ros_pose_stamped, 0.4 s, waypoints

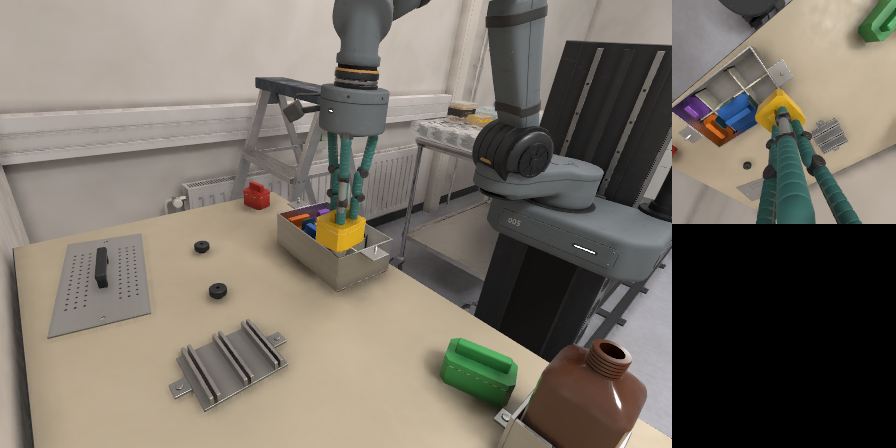R 499 -172 155, 2 0 -100, -14 99 0, 22. Base. Camera 876 233 409, -60 -66 -45, -76 64 7
pose: {position: {x: 0.4988, y: -0.1719, z: 0.1552}, orientation: {x: -0.072, y: 0.997, z: 0.000, w: 0.010}}
gripper: {position: 0.0222}
base: {forward: 0.0000, left: 0.0000, turn_left: 0.000}

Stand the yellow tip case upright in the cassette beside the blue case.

pose: {position: {x: 0.4752, y: -0.1849, z: 0.1433}, orientation: {x: 0.009, y: 1.000, z: 0.002, w: 0.005}}
gripper: {position: 0.0005}
base: {forward: 0.0002, left: -0.0001, turn_left: 0.000}
